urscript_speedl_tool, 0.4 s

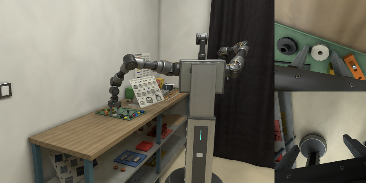R 885 356 2354, 0 100 0, 99 0 -16, 110. L -196 596 1877, 0 100 0, -90 0 44, 55. Base. Camera 612, 0 20 98, 100 0 0

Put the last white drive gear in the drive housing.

speedl(in_tool([0.000, 0.000, 0.000, 0.00, 0.00, 0.00]), a=5) # right
rq_move(0) # right
speedl(in_tool([0.001, 0.000, -0.002, 0.00, 0.00, 0.00]), a=5) # left
rq_move(220) # left
set_base([0.000, 0.000, 0.000])
